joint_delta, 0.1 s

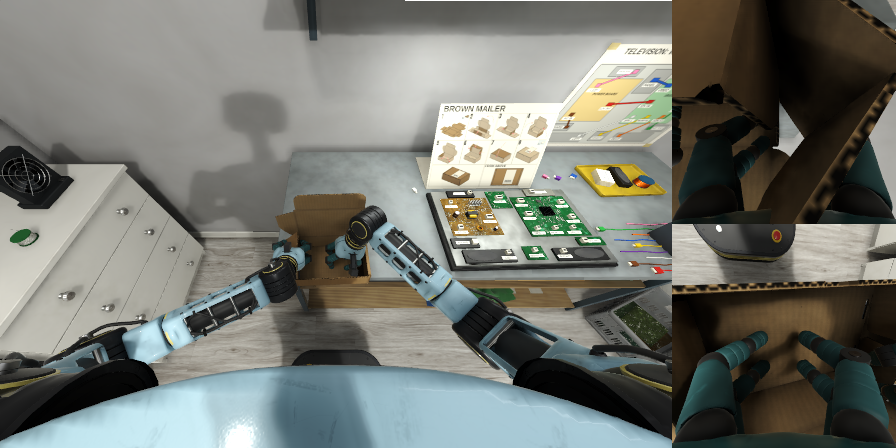R joints 21 13 -44 91 36 -85 -47, 413 -9 25, 0 29 -96, -2 96 29, 31, tips 19 -24 131, 19 23 131, -19 23 131, -19 -24 131. L joints 12 37 -60 115 -16 -70 -18, 443 129 52, 72 2 -69, -1 100 2, 31, tips 18 24 131, 19 -24 131, -19 -24 131, -19 31 132. Torso joints 760. Base. Head 0 56. Camera 118 4 669, 56 0 -83, 0 -100 0

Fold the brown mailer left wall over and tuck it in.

R498499504487509513488505t500496501i500500500m500500500r500498502 L478490485471421540556484t500490498i500500500m500499499r500475494 T498 B500500500 E499500
